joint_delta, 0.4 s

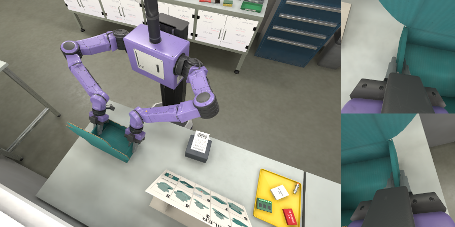R joints 100 34 71 108 -102 -75 100, 572 -73 69, 57 7 -82, 11 -99 0, 13. L joints 114 42 54 118 -101 -72 113, 546 161 67, 57 6 -82, 11 -99 0, 13. Torso joints 698. Base. Camera 686 519 958, -42 -29 -86, -54 84 -2

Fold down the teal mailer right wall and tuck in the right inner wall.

R500504500503501503495491 L500496500500498497508490 B509499374
